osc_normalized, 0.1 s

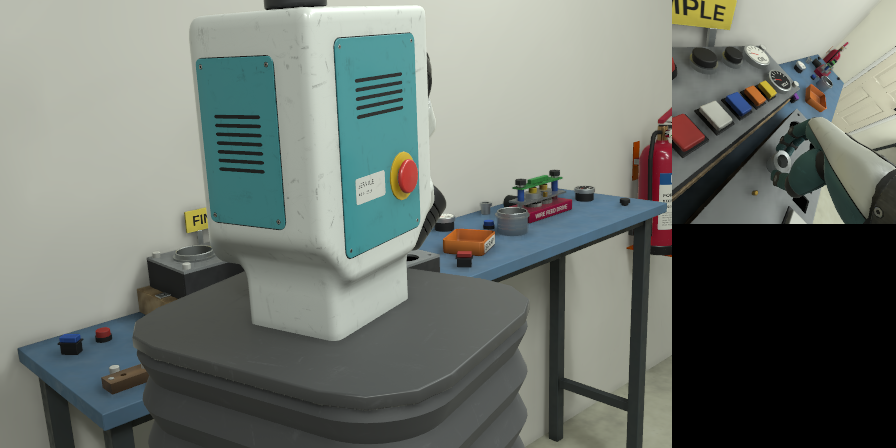R 408 -647 95, 0 0 -100, 0 -100 0, 26, tips 15 27 124, 24 67 125, 6 68 125, -10 42 56, -22 42 51. Base. Camera -483 611 535, 57 -79 -24, -82 -57 -6

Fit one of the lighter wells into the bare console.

[0.000, 0.000, 0.000, 0.000, 0.000, 0.000, 0.27, 0.000, -0.015, 0.000, 0.000, 0.013, 0.000, -0.001, 0.010, 0.000, 0.001, 0.004, 0.007, 0.000, 0.000, 0.000, 0.000, 0.000, 0.000]
